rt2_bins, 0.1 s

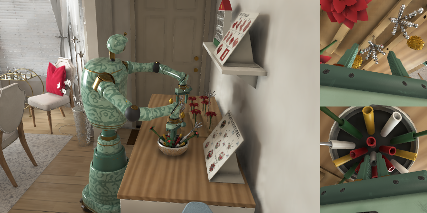R 506 -251 905, 0 0 -100, -50 -87 0, 15. L 547 233 988, 0 0 -100, -83 -55 0, 70. Base. Camera 547 -1755 1691, -8 93 -35, 100 9 2

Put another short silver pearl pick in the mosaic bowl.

0 128 128 128 128 128 128 255 128 128 127 128 128 128 93 128 128 128
